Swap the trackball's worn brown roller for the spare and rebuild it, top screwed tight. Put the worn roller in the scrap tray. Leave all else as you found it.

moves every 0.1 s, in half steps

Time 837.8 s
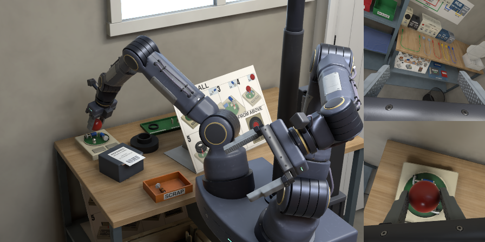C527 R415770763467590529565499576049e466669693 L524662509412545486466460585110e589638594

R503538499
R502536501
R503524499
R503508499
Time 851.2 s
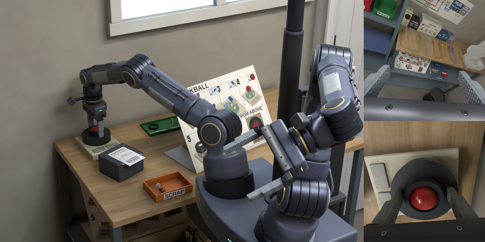C527 R416777763500600500446500584072e463689707 L524662509412545486466460585110e589638594

hold
hold
R503498499500500500460
R503498499500500500460
R501498498500500500460
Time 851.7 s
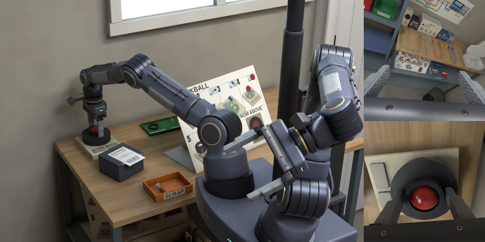C527 R416777763500600500446500584060e463689707 L524662509412545486466460585110e589638594

R501498498500500500460
R501498498499500502490
R501498498500500500490
R501500498500508500490
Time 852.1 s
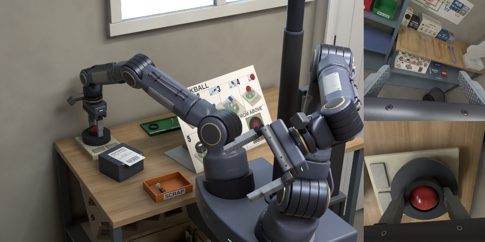C527 R416777763500600500446500584058e463689707 L525662509412545486466460585110e589638594

R501502498500522500500
R501504498500542500500
R501506498500562500500
R501506498500576500500
